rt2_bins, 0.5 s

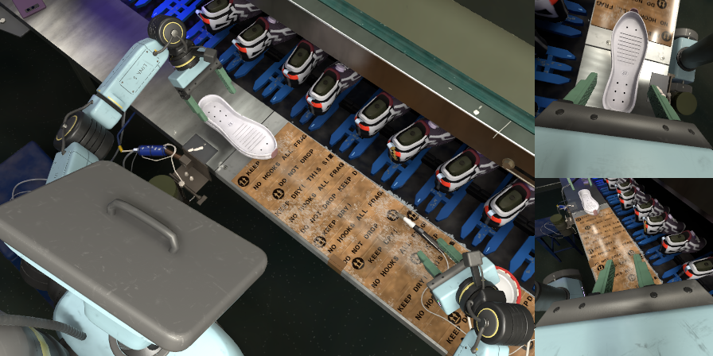R 476 -257 190, 38 76 -53, 92 -35 17, 34. L 525 348 71, -1 -58 -81, -100 2 0, 89. Camera 14 -303 1322, 31 31 -90, 63 -77 -5

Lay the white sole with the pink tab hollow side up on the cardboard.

0 128 128 128 128 128 128 176 128 127 118 128 128 128 49
